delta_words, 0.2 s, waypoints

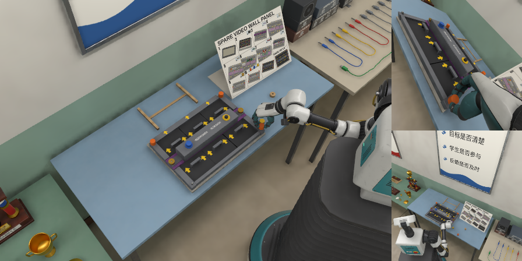R 284 1295 922, 0 100 0, -95 0 33, 15, tips 16 30 124, 23 61 125, 6 61 125, -10 42 56, -22 42 51. Base. Camera 1367, -1 82 57, 100 1 0

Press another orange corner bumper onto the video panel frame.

R down 4 tipaway 0 close 15t501519494i499493498m499489495r500500500l501500500 B500500500
